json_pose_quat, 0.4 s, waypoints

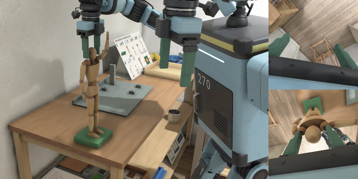R 509 -181 379, 0 0 -100, -65 -76 0, 60. L 377 278 454, 0 0 -100, 0 100 0, 110. Base. Camera 607 781 634, -25 -89 -38, -97 26 4
{"right": {"position": [0.509, -0.181, 0.379], "rotation": [0.000, 0.937, -0.348, 0.000], "gripper": 0.060}, "left": {"position": [0.377, 0.278, 0.454], "rotation": [0.000, 0.000, 1.000, 0.000], "gripper": 0.110}, "base": [0.000, 0.000, 0.000]}

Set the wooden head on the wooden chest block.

{"right": {"position": [0.504, -0.181, 0.407], "rotation": [0.001, 0.938, -0.348, -0.001]}, "left": {"position": [0.376, 0.278, 0.454]}}
